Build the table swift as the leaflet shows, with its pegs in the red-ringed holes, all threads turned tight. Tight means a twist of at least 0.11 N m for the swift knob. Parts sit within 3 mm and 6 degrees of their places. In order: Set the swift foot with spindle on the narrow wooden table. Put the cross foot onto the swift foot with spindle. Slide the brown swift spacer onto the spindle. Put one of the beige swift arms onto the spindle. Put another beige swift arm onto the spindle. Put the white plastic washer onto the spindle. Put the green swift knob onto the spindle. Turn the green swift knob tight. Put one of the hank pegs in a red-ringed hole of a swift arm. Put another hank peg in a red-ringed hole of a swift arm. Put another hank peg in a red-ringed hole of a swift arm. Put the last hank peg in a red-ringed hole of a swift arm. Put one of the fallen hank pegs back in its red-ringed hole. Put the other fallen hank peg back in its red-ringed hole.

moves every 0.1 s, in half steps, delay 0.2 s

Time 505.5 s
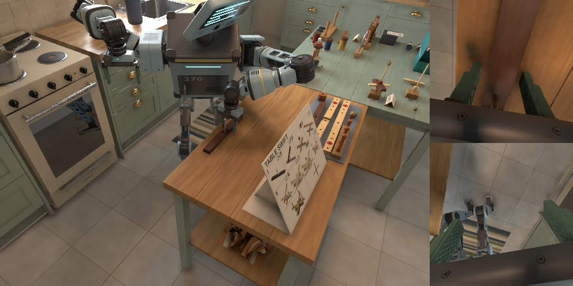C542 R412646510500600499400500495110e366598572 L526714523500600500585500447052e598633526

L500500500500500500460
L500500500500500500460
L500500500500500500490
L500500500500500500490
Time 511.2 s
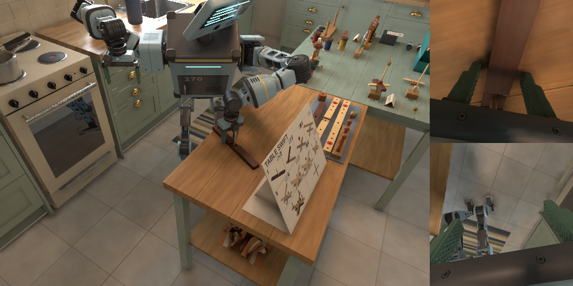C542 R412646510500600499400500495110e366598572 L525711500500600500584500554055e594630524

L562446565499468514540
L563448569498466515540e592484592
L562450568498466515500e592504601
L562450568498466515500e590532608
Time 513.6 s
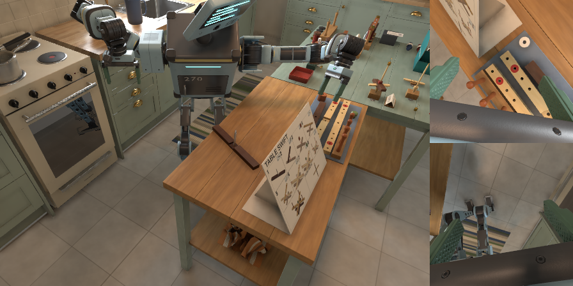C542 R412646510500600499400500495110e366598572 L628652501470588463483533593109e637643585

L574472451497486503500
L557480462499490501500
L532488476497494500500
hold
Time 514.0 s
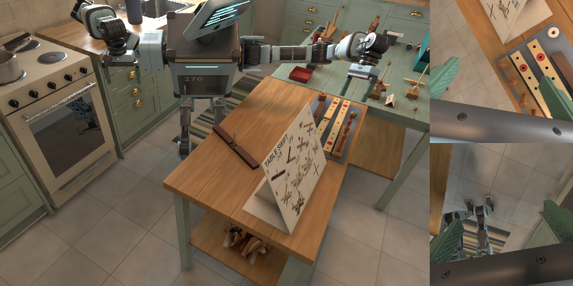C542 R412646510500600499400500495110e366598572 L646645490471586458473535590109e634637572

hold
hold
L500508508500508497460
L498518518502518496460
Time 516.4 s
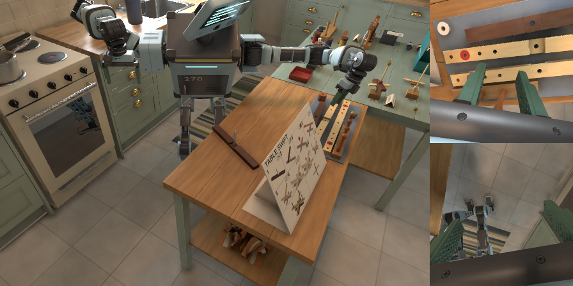C542 R412646510500600499400500495110e366598572 L644676525475597503582519554041e638648595

Re500500500 L500530535496534493500e498516537
L498530534496534493500
L497530532495536494500
L498532534495536494500
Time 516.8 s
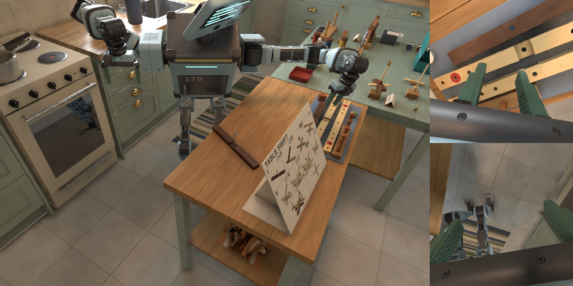C542 R412646510500600499400500495110e366598572 L644683533483598507594515530041e638651603

L498530534495534494500
L498530534495534494500
L497530532495536494500
L497530532495536494500e488516541
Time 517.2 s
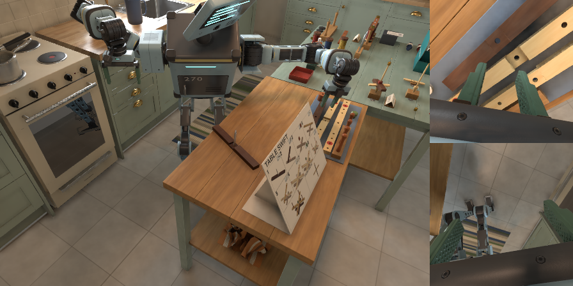C542 R412646510500600499400500495110e366598572 L644689540488599506599511506041e637653610

L497530532495534494500e487518542
L497530532495534494500e485514543
L497530532495534494500e484508545
L497530532495534494500e483510540
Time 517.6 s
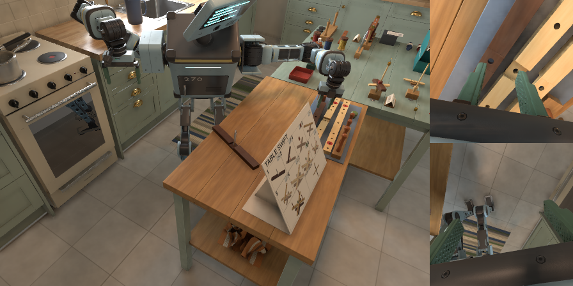C542 R412646510500600499400500495110e366598572 L643696547495600504598506479041e634656619

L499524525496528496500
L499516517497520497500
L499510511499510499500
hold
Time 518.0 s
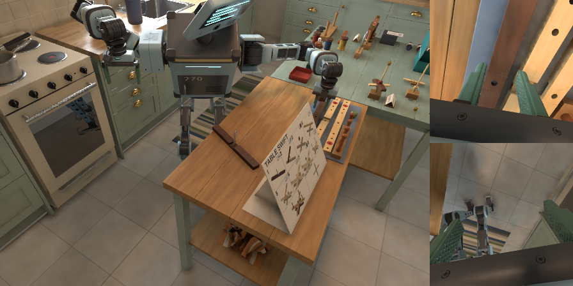C542 R412646510500600499400500495110e366598572 L643702553500600501590501456041e631658628

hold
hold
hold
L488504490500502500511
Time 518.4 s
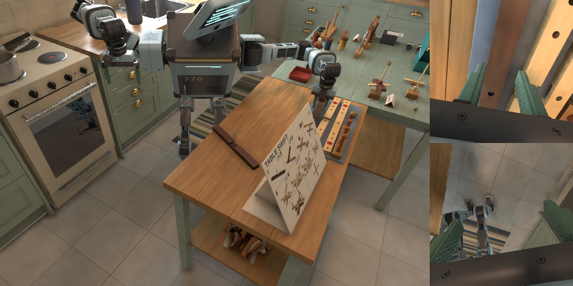C542 R412646510500600499400500495110e366598572 L643703555500600500588500452041e630658630

L475508479
L471510477500502500500
L475508482500502500500
L485504489
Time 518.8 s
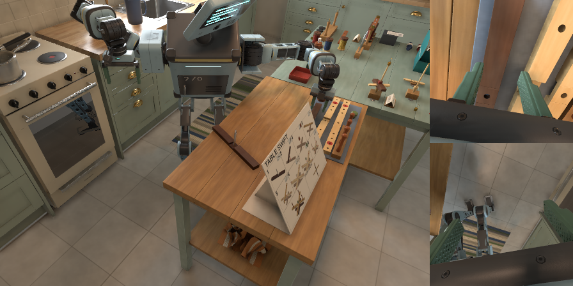C542 R412646510500600499400500495110e366598572 L639704552501600500587500451052e631657628

L496502496
hold
hold
L496516498499502501500e499506501
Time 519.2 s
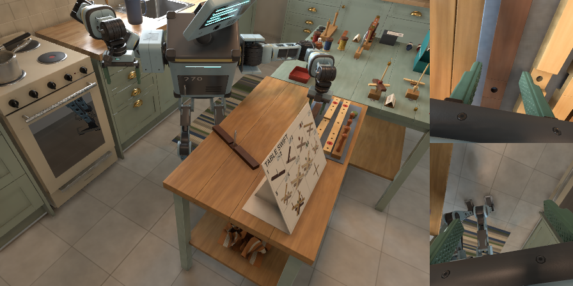C542 R412646510500600499400500495110e366598572 L637705550501600500587500450052e631657627

L492532497e499508501
L494536497500500500500e500504500
L499532499
L500522500
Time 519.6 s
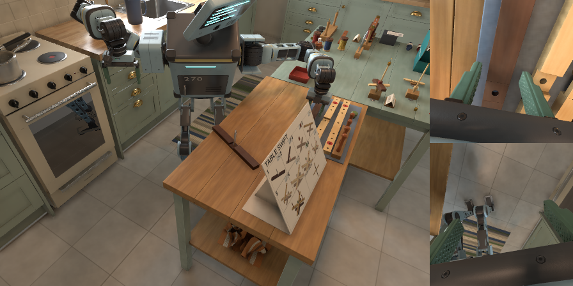C542 R412646510500600499400500495110e366598572 L636710550500600500586500450052e631658627

hold
hold
L501498501500500500460
L500498500500500500460
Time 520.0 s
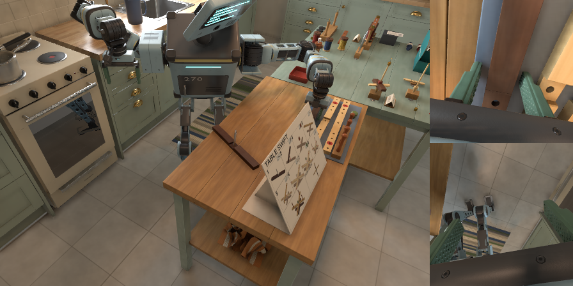C542 R412646510500600499400500495110e366598572 L636713549500600500586500450052e631658627

L500500500500500500460
L500500500500500500466
hold
hold
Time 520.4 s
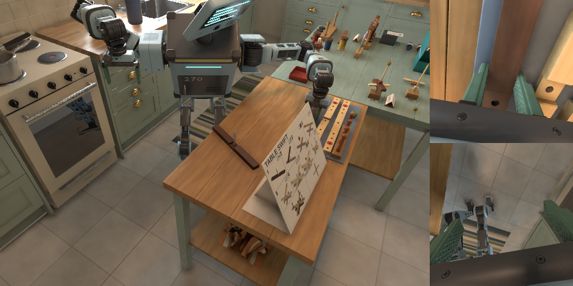C542 R412646510500600499400500495110e366598572 L636713549500600500587500450033e631658627

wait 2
L496476498
L487452495
L455450484e506502483
L423456475e511502468
L408462470
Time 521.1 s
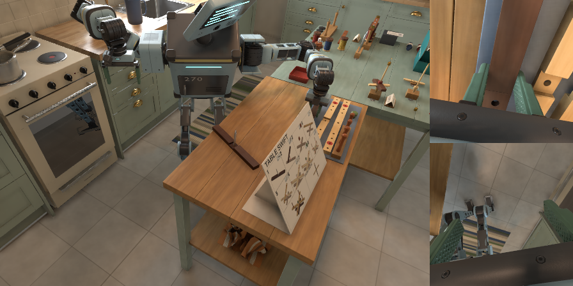C542 R412646510500600499400500495110e366598572 L633707549500600500587500450033e632658625

L407464469
L407464469
L407462469499500501500
L405464470
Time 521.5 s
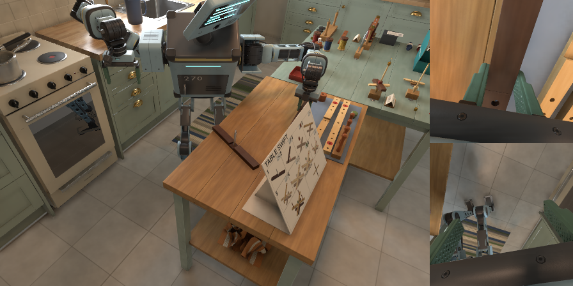C542 R412646510500600499400500495110e366597572 L614698542501600501586499450033e636654614

L407466469
L407468466500504503500
L405470464500506503500
L406474462499508501500
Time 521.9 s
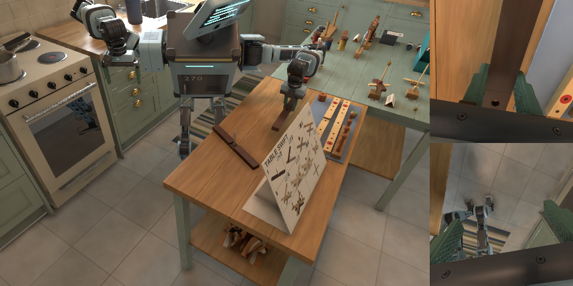C542 R412646510500600499400500495110e366597572 L593691536501600500586499449033e638648594

L406478459499510501500
L407482457500512503500e468460391
L407484455500514503500
L409488453500518500500
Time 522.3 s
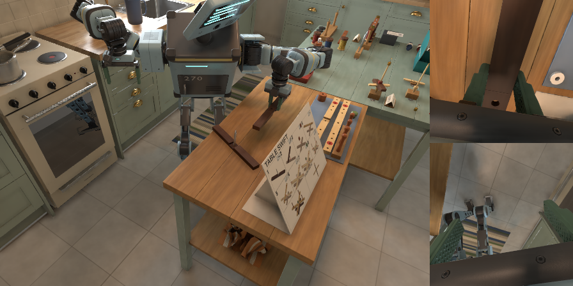C542 R412646510500600499400500495110e366598572 L573686527500600500583500444033e633641569

L409494450500520500500
L409498448499522501500
L410502446499524501500e429480413
L413504446499526501500
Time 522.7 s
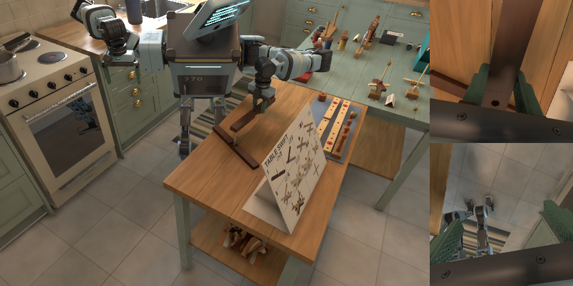C542 R412646510500600499400500495110e366598572 L552683517501600501574500433033e620635546

L419506447499528501500
L433506456499524501500
L452504468499516501500
L475502482499508501500
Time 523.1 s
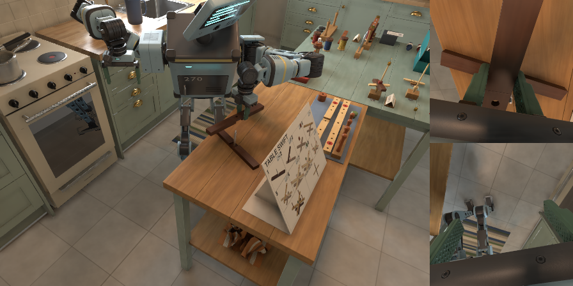C542 R412646510500600499400500495110e366598572 L534685506500600501559500420033e605633530

hold
hold
hold
L522500485
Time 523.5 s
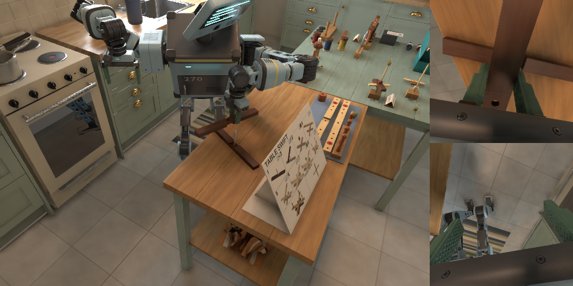C542 R412646510500600499400500495110e366598572 L529685502500600500555500417033e602634528

L541504471500502500500
L542510469
L532514476
L516518488499500499500
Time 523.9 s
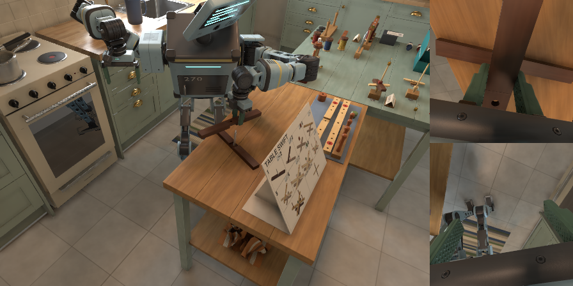C542 R412646510500600499400500495110e366598572 L535686498500600500554501416033e606636530

L506522497e506504503
L500524500
L500524500
L500524500
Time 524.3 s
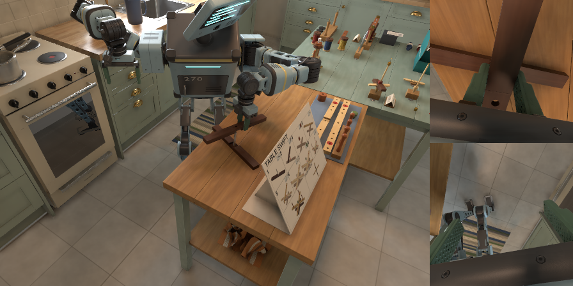C542 R412646510500600499400500495110e366598572 L538690496500600500554500416033e607637531

L500524500
L499528501
L500532500
L500542500
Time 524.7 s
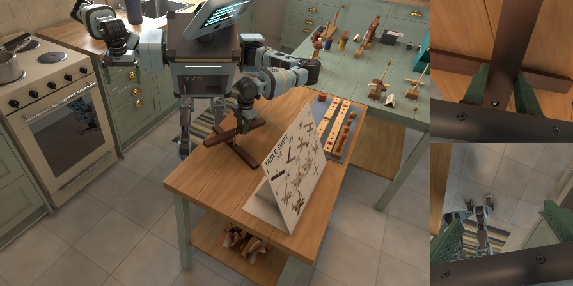C542 R412646510500600499400500495110e366598572 L538696496500600500554500416033e607640531

L501552501
L501548501
L500540500
L500532500e497508497
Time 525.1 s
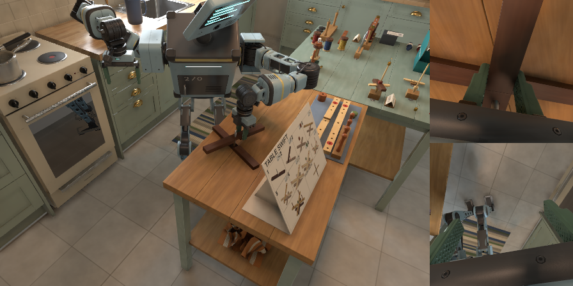C542 R412646510500600499400500495110e366598572 L538706496500600500554500416033e607645530

L500526503
L501520501
L501518501
L500512500
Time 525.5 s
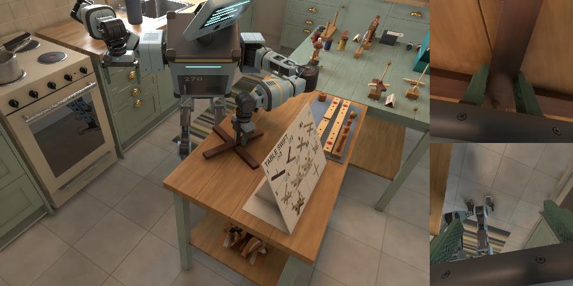C542 R412646510500600499400500495110e366598572 L538712496500600500555500416033e607648530

L500504500
hold
hold
L500502500499500501516
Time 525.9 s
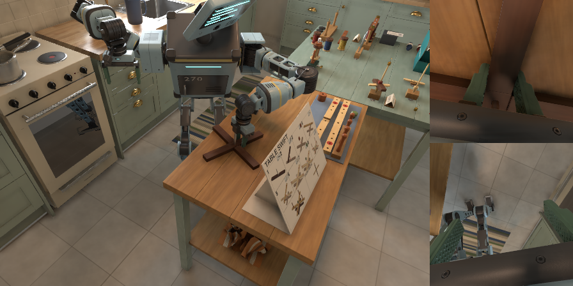C542 R412646510500600499400500495110e366598572 L538715496501600500555500416033e606648529

hold
L500500500
hold
L500486500500502500513
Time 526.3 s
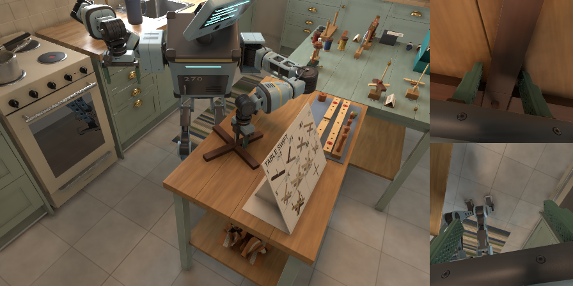C542 R412646510500600499400500495110e366598572 L538715496500600500555500416049e607648530

L501460501
L520452517
L553466541500498500500
L575482559
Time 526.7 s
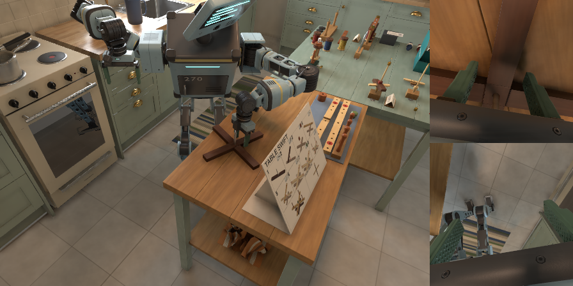C542 R412646510500600499400500495110e366598572 L540708497500600500554500416062e609646531

L583486565
L582490566e569498591
L582492566e561496596
L582492566
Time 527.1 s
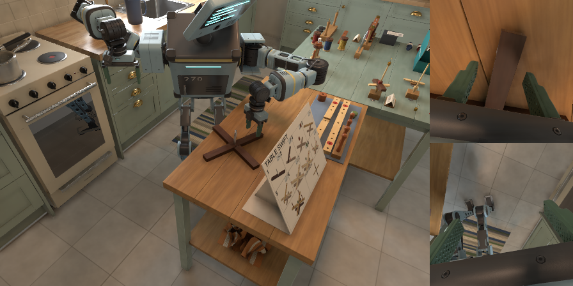C542 R412646510500600499400500495110e366598572 L557705511500600499555499416062e624645549

L582492566501498499500
L583494565
L582496563
L583496565
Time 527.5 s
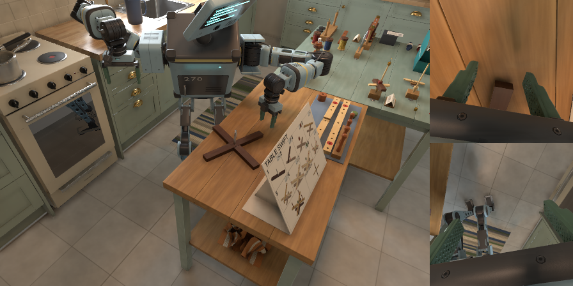C542 R412646510500600499400500495110e366598572 L575703525500600499555499417062e635647574

L583496565
L583498565501498499500
L582498566
L583496565e474528623
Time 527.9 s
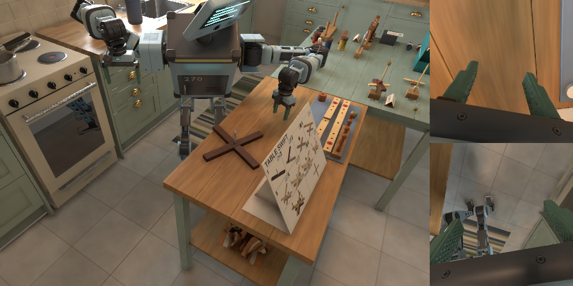C542 R412646510500600499400500495110e366598572 L593703540500600500556500417062e638652603

L583496565e468528613
L583498565e461522603
L582498566501498499500e457520593
L582496566e458500582
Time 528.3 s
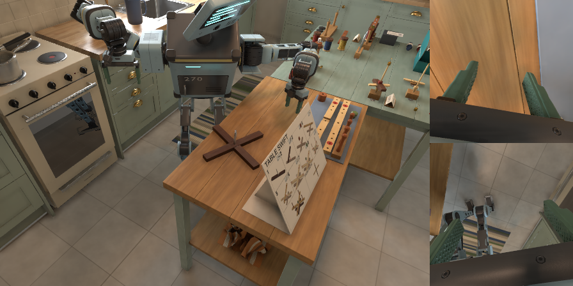C542 R412646510500600499400500495110e366598572 L611702554500600500556500417062e631657628

L583496565e457482572
L583496565e461488558
L583496565e462502551
L583498565e467500541
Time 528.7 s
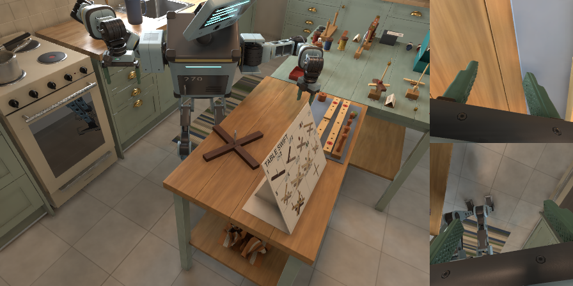C542 R412646510500600499400500495110e366598572 L629701568500600500557500418062e621656645

L582498566501498499500e473502530
L582496566e481498520
L582496566e484496518
L574498557e490494512
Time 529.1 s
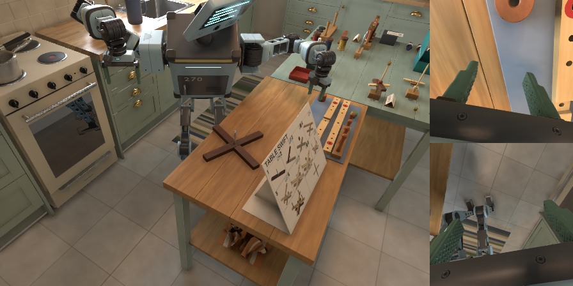C542 R412646510500600499400500495110e366598572 L648700583500600500557500418062e615657652

L557498545e497496503
L536498527501500499500e500496500
Le499504501
L503498500
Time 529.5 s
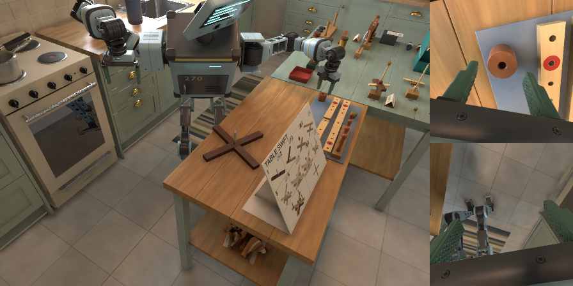C542 R412646510500600499400500495110e366598572 L660700593500600500557500418062e614656654

L500500500
hold
L497508497
L493518493
L493528493
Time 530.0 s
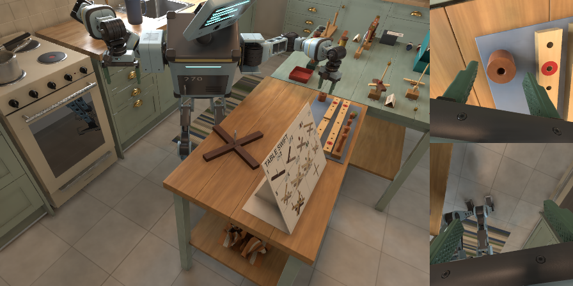C542 R412646510500600499400500495110e366598572 L661700593500600500557500418062e614656654

L497532497
L500532500
L500530500
L500522500e499514501
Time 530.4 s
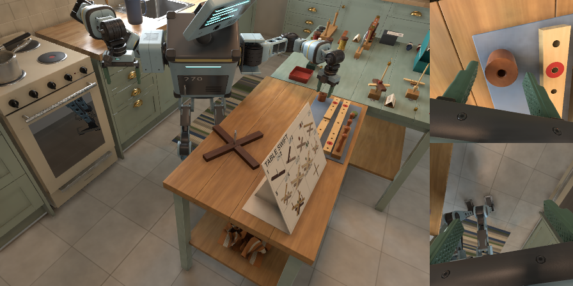C542 R412646510500600499400500495110e366598572 L660706592500600500557500418062e613657654

L500510500e499512499
Le499502501
hold
L500500500500500500460
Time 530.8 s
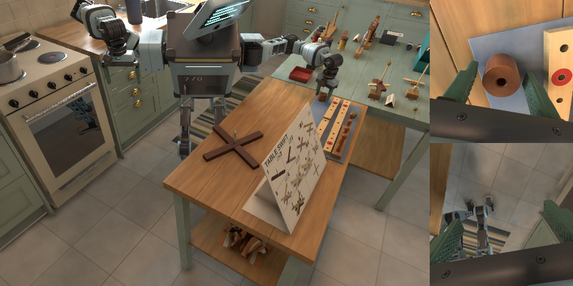C542 R412646510500600499400500495110e366598572 L660710592500600500557500418062e613659654

L500500500500500500460
L500500500500500500460
L500500500500500500460
L500500500500500500490
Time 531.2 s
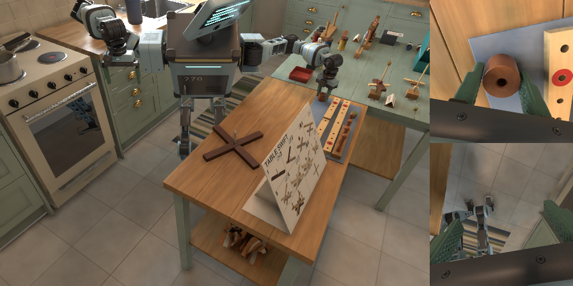C542 R412646510500600499400500495110e366598572 L660710592500600500557500418043e613659654

L500500500500500500490
L500500500500500500490
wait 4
L497474497
L489448488
L465442464
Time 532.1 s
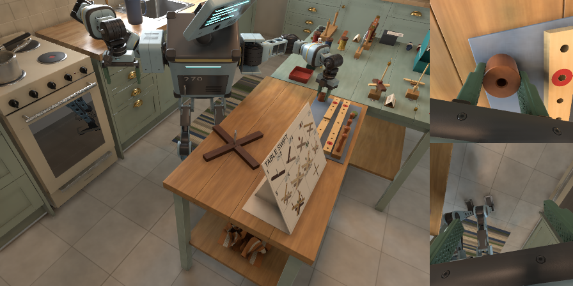C542 R412646510500600499400500495110e366598572 L659710592500600500557500418042e613658654

L443448441e518468484
L435452429e525470474
L433454429e527460470
L428458430e528460466
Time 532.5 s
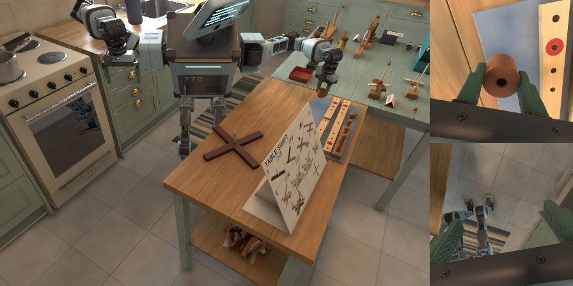C542 R412646510500600499400500495110e366598572 L651697583501600500557500418042e617652650

L423464430499500501500
L420470433
L417478435
L412484436
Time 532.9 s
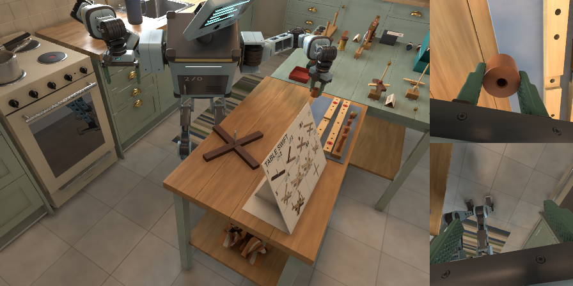C542 R412646510500600499400500495110e366598572 L635689567501600500557500418042e624646641

L409490439e539504427
L408494443e538508420
L408496443e535504408
L406498445e533506397
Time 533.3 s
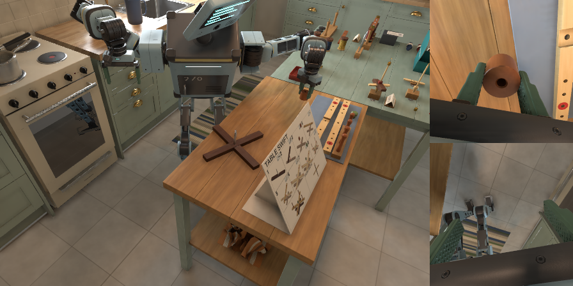C542 R412646510500600499400500495110e366598572 L615685554501600500557500418042e632646625

L405498443
L406496442499500501500
L405498443
L406498445
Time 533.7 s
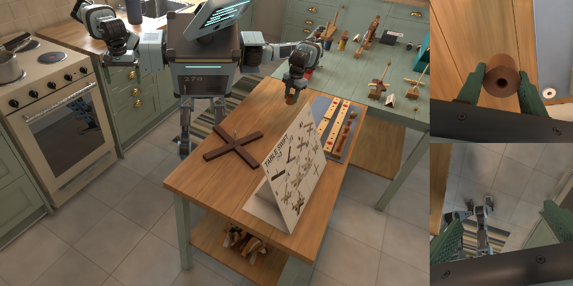C542 R412646510500600499400500495110e366598572 L595685542501600501557500418042e638647599

L406498445e482504362
L406496442e469500365
L406496442499500501500
L406498445
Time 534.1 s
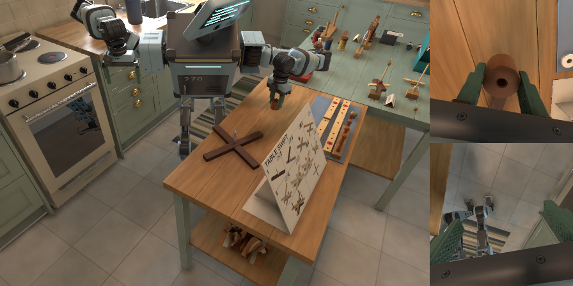C542 R412646510500600499400500495110e366598572 L574684530501600500557500418042e634648569

L406496445
L406496445e430494396
L406498445e426474410
L406498445e424476420
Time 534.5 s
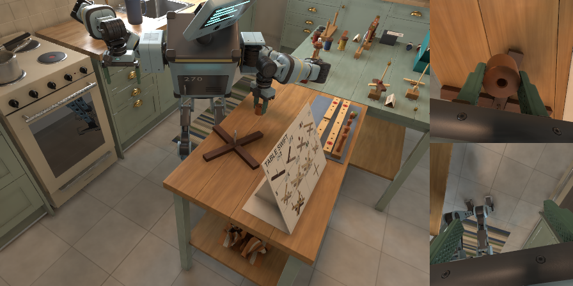C542 R412646510500600499400500495110e366598572 L554683517501600500557500418042e620649543

L410496446e421484428
L427498456e435494446
L448498466e452492465
L473498482e477498483
